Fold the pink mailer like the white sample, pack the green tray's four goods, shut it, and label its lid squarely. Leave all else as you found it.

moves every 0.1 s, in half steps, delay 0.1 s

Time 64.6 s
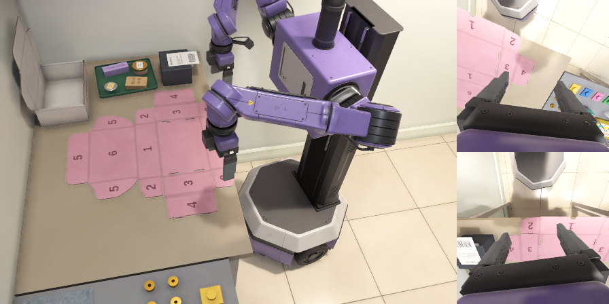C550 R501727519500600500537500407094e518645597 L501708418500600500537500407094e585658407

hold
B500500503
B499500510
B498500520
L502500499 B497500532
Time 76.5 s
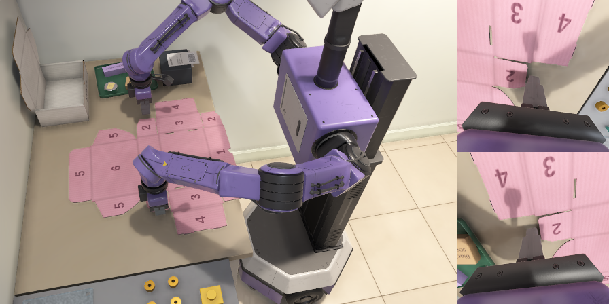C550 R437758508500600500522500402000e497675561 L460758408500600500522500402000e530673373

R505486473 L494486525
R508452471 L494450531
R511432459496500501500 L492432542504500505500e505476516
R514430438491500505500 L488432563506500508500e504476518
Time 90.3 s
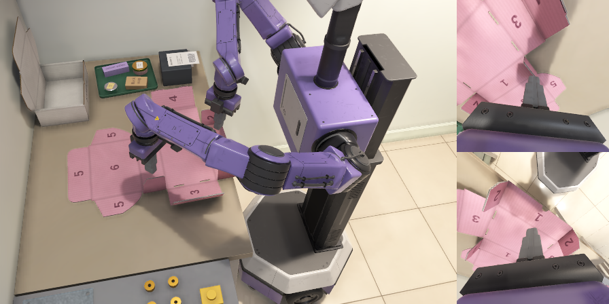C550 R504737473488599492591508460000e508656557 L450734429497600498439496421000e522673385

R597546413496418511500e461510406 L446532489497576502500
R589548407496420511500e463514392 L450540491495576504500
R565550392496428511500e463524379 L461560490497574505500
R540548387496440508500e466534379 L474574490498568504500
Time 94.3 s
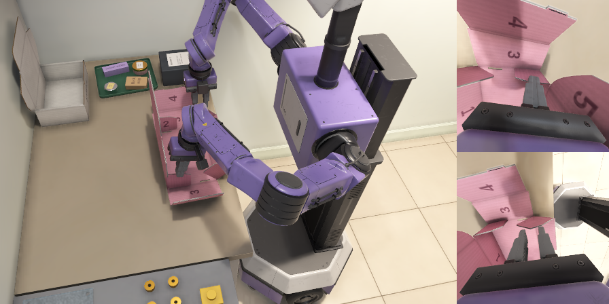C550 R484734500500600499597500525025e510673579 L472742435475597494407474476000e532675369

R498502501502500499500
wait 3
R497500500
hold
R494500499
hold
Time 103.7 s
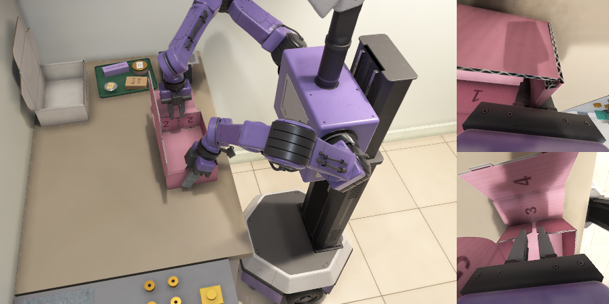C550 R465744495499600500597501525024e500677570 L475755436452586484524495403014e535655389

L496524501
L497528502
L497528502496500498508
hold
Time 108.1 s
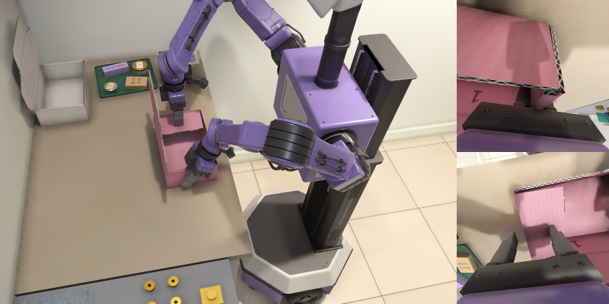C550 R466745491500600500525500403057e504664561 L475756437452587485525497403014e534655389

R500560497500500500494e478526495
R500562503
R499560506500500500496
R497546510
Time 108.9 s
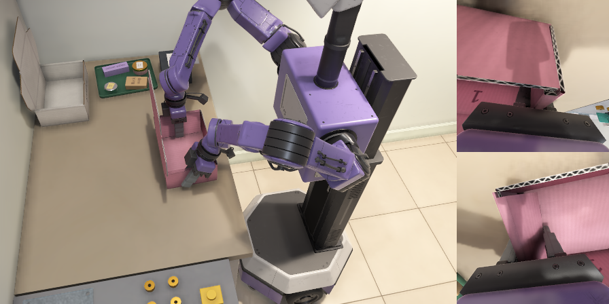C550 R466759492500600499525499403034e500669562 L475756437452587485524497403014e534655390

R496500514
hold
hold
R498502507504500502490
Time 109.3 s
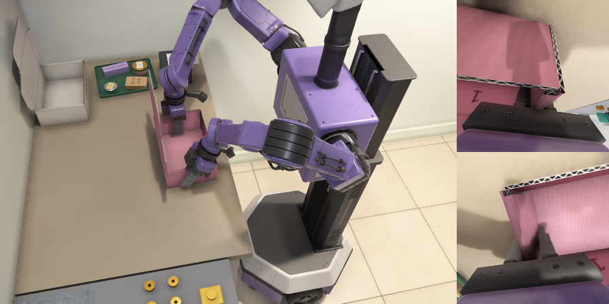C550 R465758494500600498525498403026e500670563 L475756437452587485524497403014e534655390

R498502507503500500490
R500502503503500500490
R498502501503500500491
R500502500503500500492
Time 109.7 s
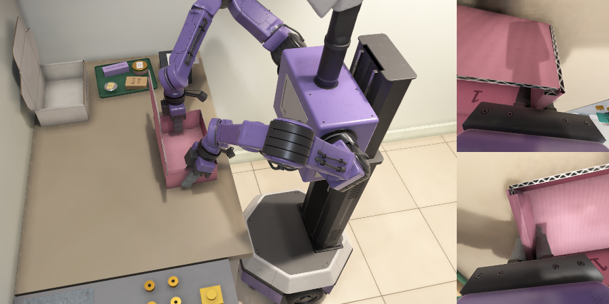C550 R465758495500600499525499403016e501670563 L475756437452587485525497403014e534655389

R500500500503500500492
R500502500503500500492
L498504494
hold
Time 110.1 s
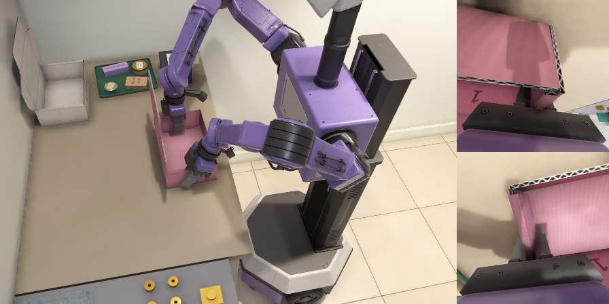C550 R465758495500600499525499403015e501669563 L475756437452587485525497403014e534655390

hold
R500502497500500500493
R500500497500500500494
R500500497500500500494
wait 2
R493496495498500520506e510494510
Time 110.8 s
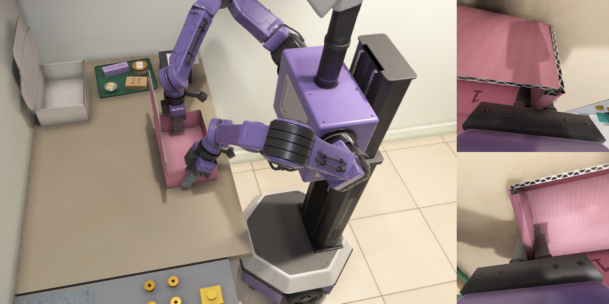C550 R465758495500600500525500403013e501669563 L475756436452587485524497403014e534655389

R486492496495500539510e521484517
R479488493492498557500e530474519
R478486495493498562500e530470515
R479486496493498562500e526472507
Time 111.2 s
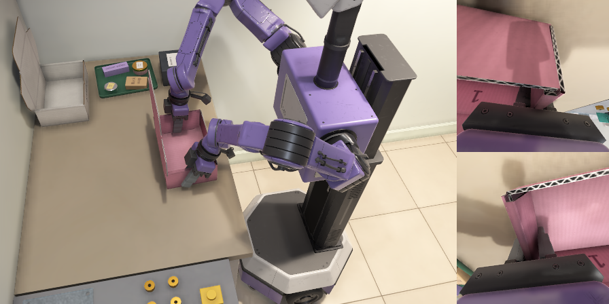C550 R463757494478598498525503403023e504666565 L475756436452586485525497403014e534655389

R479488496493496559487e518478501
R483494495495496542500e509488498
R492502493496498524492e499496496 L499504498491500502500
R496512495
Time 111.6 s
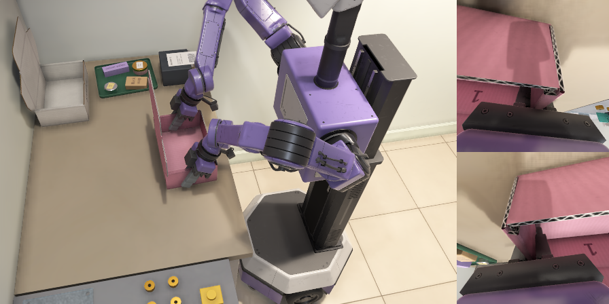C550 R460755494450586492526505403015e507664567 L475756436451586485524497403014e535655389

R498520497504502505497
R499524498505502503500
R500528500
R502526499504502502508
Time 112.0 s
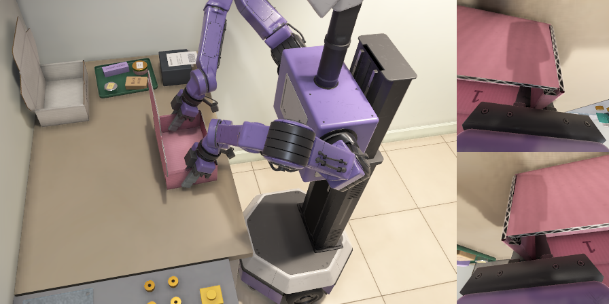C550 R460756493449586491525505403016e506664567 L475756436452587485525497403013e534655389

L496504498
hold
hold
R499520498
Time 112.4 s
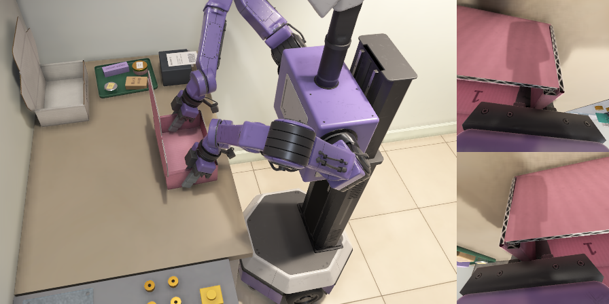C550 R460757493451586491525505403015e506664566 L475756436453587485525497403014e534655389

hold
hold
R470510524504498505504 L473502524490496503505e476504544
R443502547504494505500 L453500550490492503500e462510571
R416500571505490506500 L434500578490488503500e449518596
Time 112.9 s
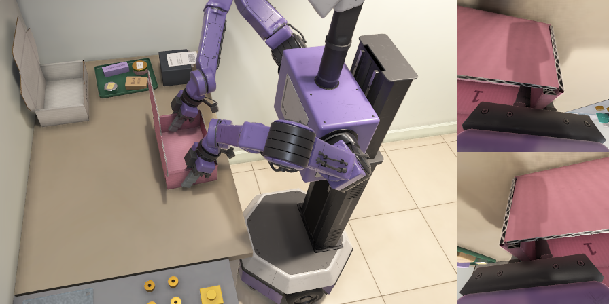C550 R457756495450586491526505404015e507666569 L473756438453587484526497403014e532656392

R411498581504490505514 L433500589491488502515e451520600
R425494569504492505500 L444496577493490501500e461520587
R442480553505494503500 L461486554494492499500e476512563
R478446533505496496500 L489450534501494494500e502494522
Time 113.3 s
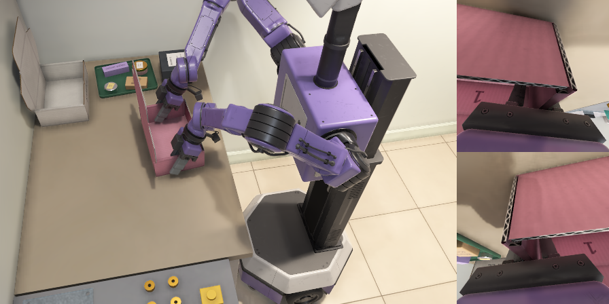C550 R444755507450586488532505405029e510671578 L463756451454586479531493405029e525660405

R507408522506498488503 L515410522504498489500e525474483
R524380524505500481500 L534382511509504485500e542464454
R522376534507502477514 L540378499509512485504e546466438
R487396564506502472500 L534400478508526491500e547480417
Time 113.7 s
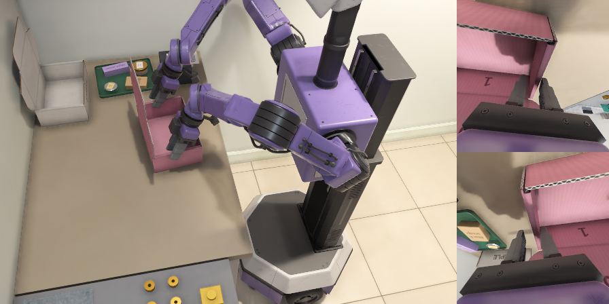C550 R446738512458590491533505406046e518667582 L467739454459590482530495405033e531655400

R447422595505502471514 L523428461506540498500e545496396
R419444620505502471500 L519450450504550505500e547516379
R408450629505502471514 L515460445505554509505
R409452630506502472500e459508471 L517462444504556512500
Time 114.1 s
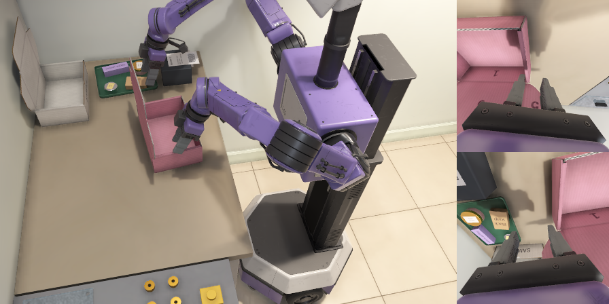C550 R435727530474596494532503405074e518668583 L470728447456590496504498400038e539656381

R409450630505502473514e447506455 L518464442504556512503
R411452626505502473500e436510441 L518466445503552510500
R415456621504502476500e422516424 L516468449503550510503
R437466588504502482500 L516466449503550510500
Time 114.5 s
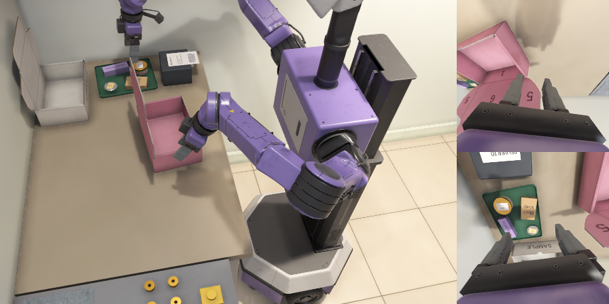C550 R420718551489599496531500405088e507669574 L473721438451586513473499404044e549665363

R464482548 L518466448503552510500
L515472458502540509500
L511484476501524504500
hold
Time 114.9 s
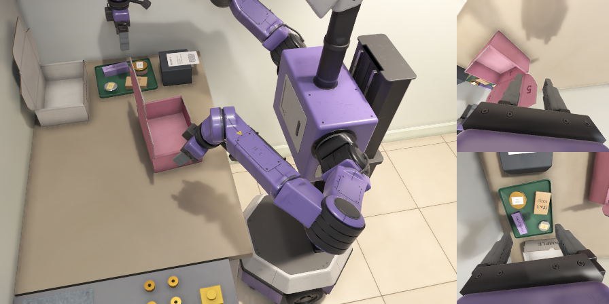C550 R416716557493600497531500405088e502671568 L476717430452583527450499413044e557674352

hold
L498500501500500500500
R500500500
hold
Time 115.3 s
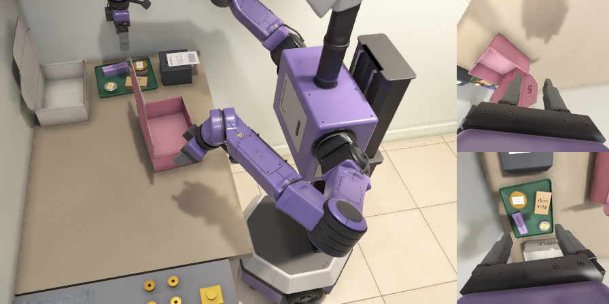C550 R416716558493600498531500405088e502671568 L476717430452583527449499414044e558675352

hold
hold
R502500503 L501500502
R504500502 L503500500
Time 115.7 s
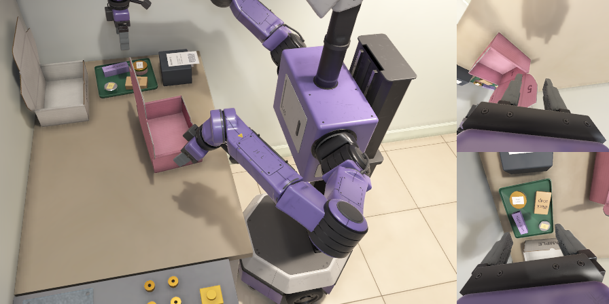C550 R416716558493600498531500405088e502671568 L476717430452583527449499414044e558675352

hold
hold
hold
R480540513502496503485
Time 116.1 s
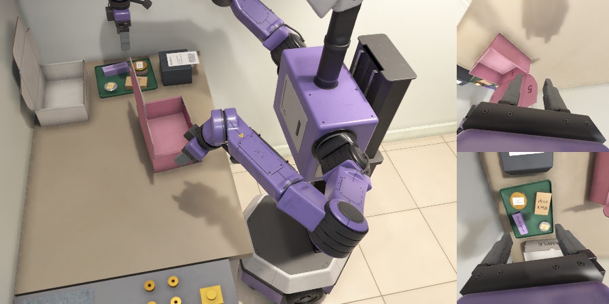C550 R416716558493600498531500405088e503671569 L476717430452583527449499414044e558674352

R460580527505492506470
R444614539508488507500
R439622543508488507483
R439622543506488508500
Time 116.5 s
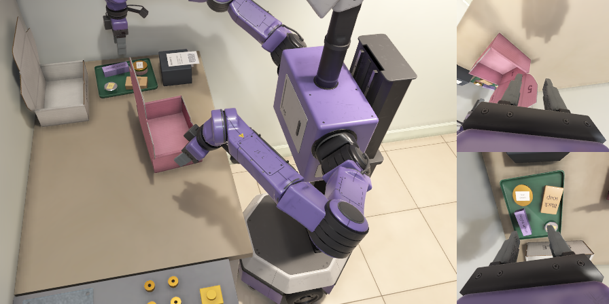C550 R409731563491600500536504407042e498678567 L476717430452583527449499414044e558674352

R445614541507490509500
R461580528506492508500
R480544516
hold
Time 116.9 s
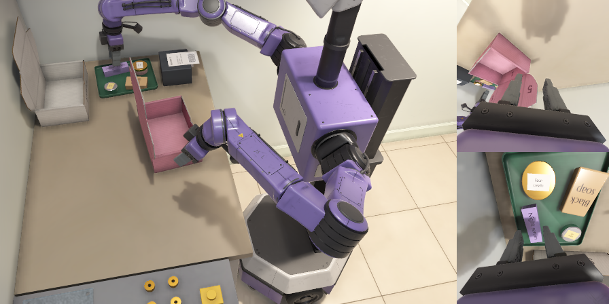C550 R401747568487599503540508409042e492687563 L476717430452583527449499414044e558674352

hold
R500498500
R498504501
R500534500
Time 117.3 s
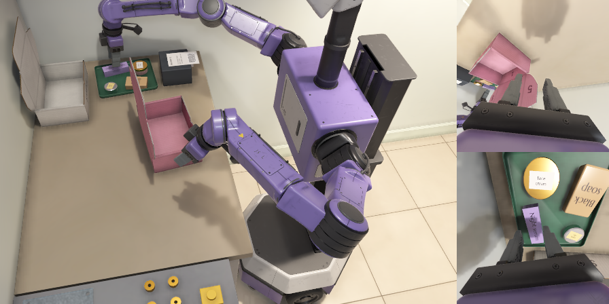C550 R401747568486599503540508409042e492688563 L476717430452583527449499414044e558674352

R502562499
R502564499
R500542500
R500518500
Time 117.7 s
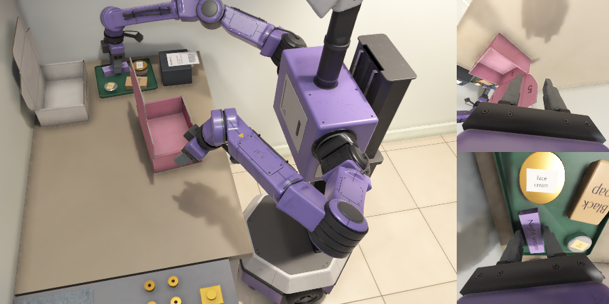C550 R401756568487599503540508409042e492690564 L476717430452583527449499414044e558675352

R500506500500500500487
R502504499
R500504500
hold
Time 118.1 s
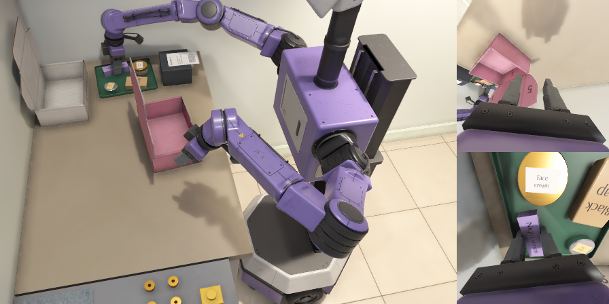C550 R401757568486599503540508409032e492691564 L476717430452583527449499414044e558674352

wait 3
R500462500e504492505
R502418499
R511382489
R529378472
R558408441497502500500
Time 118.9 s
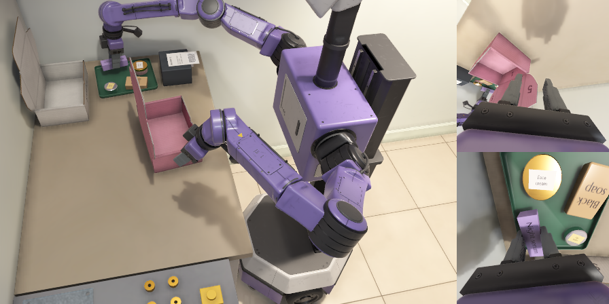C550 R403741567486599503540509409032e494684565 L476717430452583527449499414044e558674352

R584444416496504498500
R605476394495504497500e571440561
R613490385495504497500
R616494383495504497500
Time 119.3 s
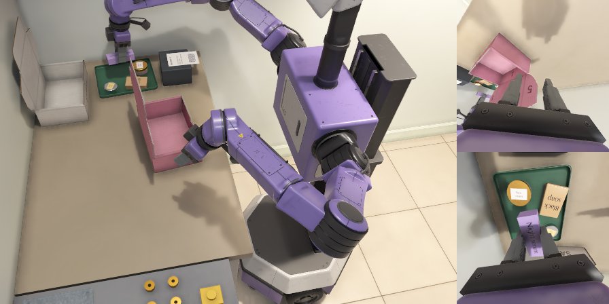C550 R416734554486599502538507408032e506673574 L476717430452583527449499414044e558674352

R615494381495504497500
R612494381495504497500e537466512
R607494377495504497500e526468497
R591496367495504497500e509466475
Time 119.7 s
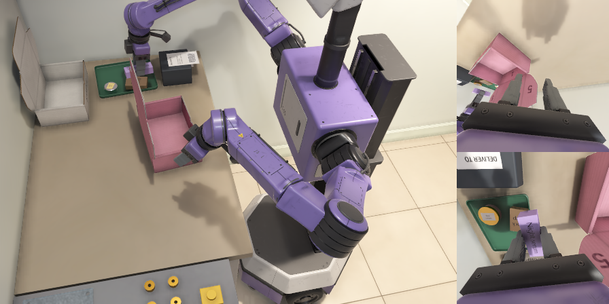C550 R434733534487599500536505407032e513667577 L476717430452583527449499414044e558674352

R574498358495506497500e492460451
R555504350495506497500e477462429
R542516353495504497500e467470419
R527552389e464492434
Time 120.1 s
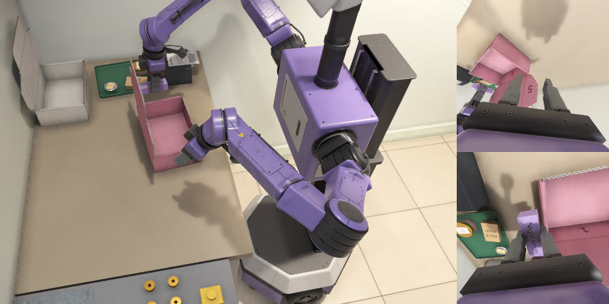C550 R447733510488599498533502406032e511660567 L476717430452583527449499414044e558674352

R516590434496502498500e460512455
R508620471e459530477
R504624492e460538485
R502596496
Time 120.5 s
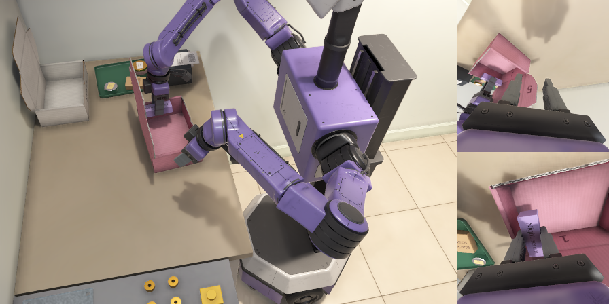C550 R449747499489599497532500405032e504663561 L476716430452583527449499414044e558674352

R502562499
hold
hold
hold
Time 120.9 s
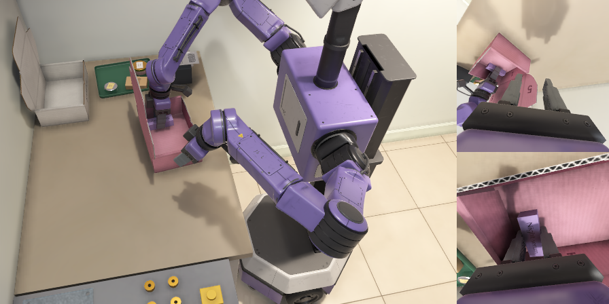C550 R449757498489599496532500405032e502666560 L476717430452583527449499414044e558674352

hold
R500500500500500500509
R500498500
R500484500
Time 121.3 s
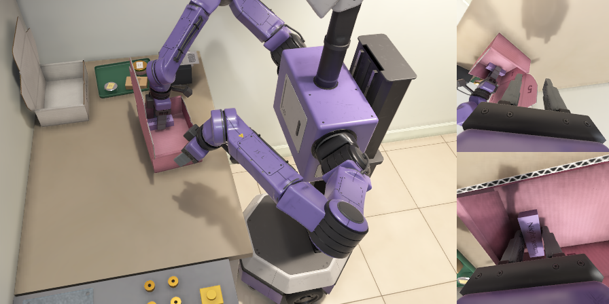C550 R450757499489599496532500405040e502666560 L476717430452583527449499414044e558675352

R500466500
R500430500
R500400503e530472512
R494382515e536472520
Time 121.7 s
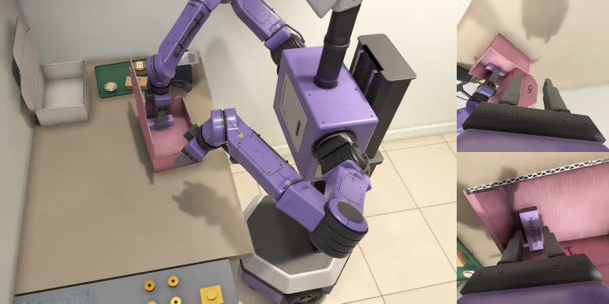C550 R449748499489599496532500405040e505662561 L476717430452583527449499414044e558675352

R488388537500500500508e536480530
R474424577e532498551
R459464616500500503505e529520569
R450498644e526540579
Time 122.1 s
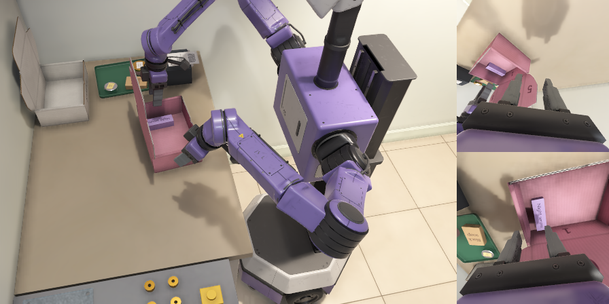C550 R446733509488599496532500405054e511661569 L476716430452583527449499414044e558674352

R446510655500500503506e525548577
R446512655500500503500e524550570
R446510655501500504506e521548559
R446510655501500504500e518548552
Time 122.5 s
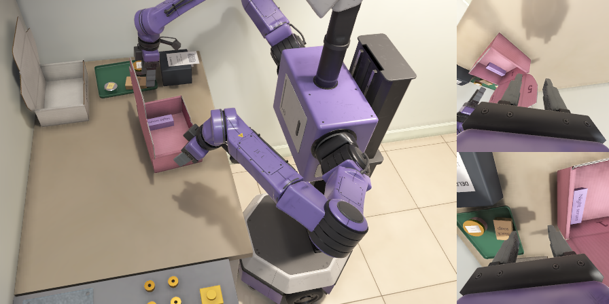C550 R435734538486599495533499405066e515669582 L476717430452583527449499414044e558674352

R446510655501500504506e512546541
R446514652501500504500
R450522646501500504500
R459550616
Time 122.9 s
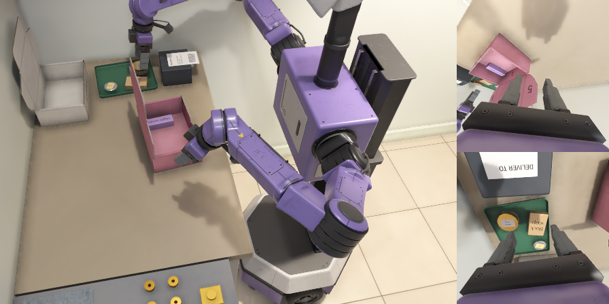C550 R428736561484599494533499406072e516677588 L476717430452583527449499414044e558674352

R472576581500500503500
R484568541
R492540516
hold
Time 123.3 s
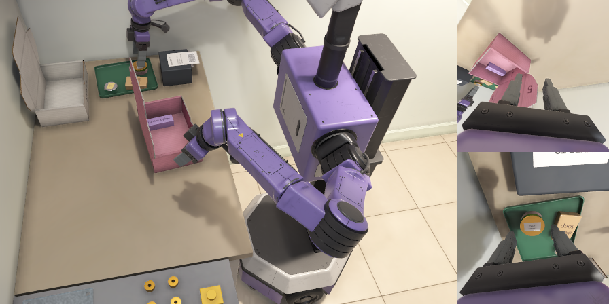C550 R424747571484598493533499406072e515681589 L476717430452583527449499414044e558674352

hold
hold
hold
hold
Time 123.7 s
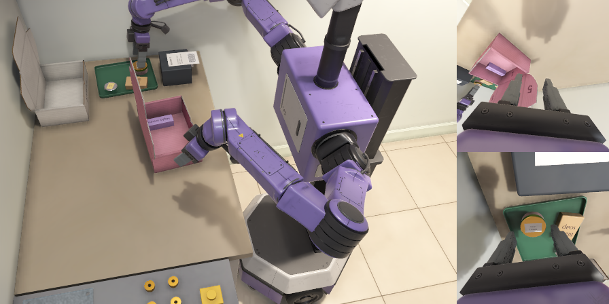C550 R424747571483598494533500406072e515681589 L476717430452583527449499414044e558674352

R500532500
R500558500e492522503
R500564500
R500542500
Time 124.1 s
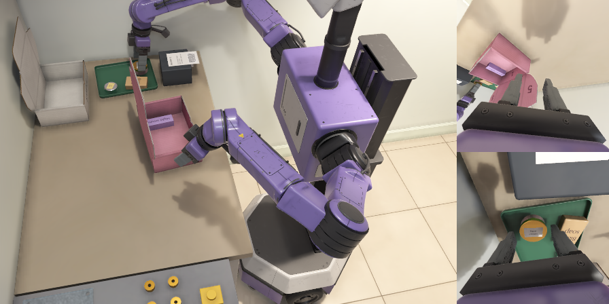C550 R424754571484598494533500406072e514684589 L476717430452583527449499414044e558674352

R500518500
R502506499500500500481
R500504500
R500504500
